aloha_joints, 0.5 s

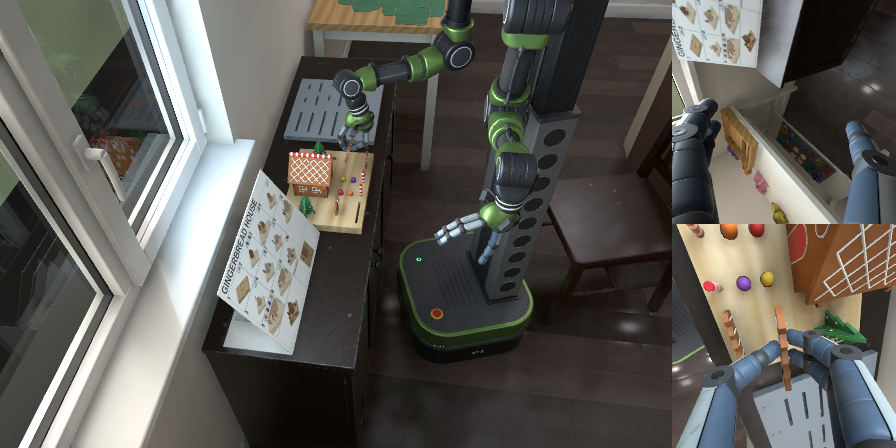R joints -9 -7 98 15 -108 33, 416 -157 917, 30 -6 -95, 88 -38 30, 2, tips 0 -10 144, 12 9 146, -12 8 146. L joints 71 -24 137 0 -105 -71, 250 449 1091, 68 10 -73, -74 8 -67, 126, tips 0 75 145, 12 -74 147, -12 -74 147. Torso joints 819. Base. Camera 631 1220 2161, -7 -65 -76, -98 17 -5
[1.236, -0.419, 2.390, 0.000, -1.834, -1.235, 1.00, 0.000, 0.075, 0.145, 0.012, -0.074, 0.147, -0.012, -0.074, 0.147, -0.151, -0.121, 1.706, 0.262, -1.892, 0.575, 0.01, 0.000, -0.010, 0.144, 0.012, 0.009, 0.146, -0.012, 0.008, 0.146, 0.819, 0.000, 0.000, 0.000]

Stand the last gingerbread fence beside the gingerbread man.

[1.236, -0.418, 2.389, 0.000, -1.835, -1.236, 1.00, 0.000, 0.075, 0.145, 0.012, -0.074, 0.147, -0.012, -0.074, 0.147, -0.472, 0.099, 1.499, 0.431, -1.890, 0.927, 0.00, 0.000, 0.003, 0.138, 0.012, -0.003, 0.141, -0.012, -0.003, 0.141, 0.819, 0.000, 0.000, 0.000]
